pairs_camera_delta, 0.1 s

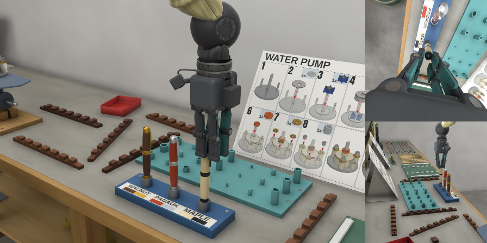R 57 50 807, 0 93 36, 61 -29 74, 18. Base. Camera 509, 0 -93 -37

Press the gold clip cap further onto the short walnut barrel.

position x=+0 y=-2 z=-2 rotation rx=+0.0 ry=+0.1 rz=+0.0 grip=+12 | base forward=+0 left=+0 turn_left=+0.0
